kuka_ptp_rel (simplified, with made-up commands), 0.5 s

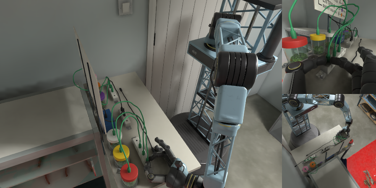R joints -45 78 6 80 104 -96 72, 665 297 892, 51 -86 -8, -86 -51 -2, 8, tips 0 -19 159, 30 95 176, 0 13 161, -30 95 176. Torso joints 625. Camera 910 665 1678, -36 -65 -67, -88 47 1

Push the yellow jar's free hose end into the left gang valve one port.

GRIP(24.6)
SET_thumb({thumb_x 0.0, thumb_y -5.6, thumb_z -1.0})
SET_index({index_x 0.0, index_y 24.7, index_z -15.0})
SET_middle({middle_x 0.0, middle_y 9.2, middle_z -1.0})
SET_ring({ring_x 0.0, ring_y 33.0, ring_z -22.8})
